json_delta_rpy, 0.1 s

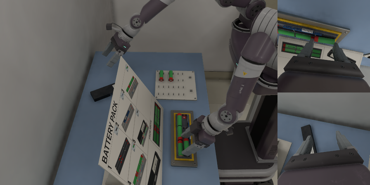R 725 -25 116, 65 23 -73, 34 -94 0, 78. L 407 411 52, 54 -7 -84, 6 100 -4, 64. Camera 543 1000 896, 3 -71 -70, -100 -1 -4

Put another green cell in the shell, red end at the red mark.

{"left": {"position": {"x": 0.0, "y": 0.6, "z": -1.0}, "grip": 0.58}}
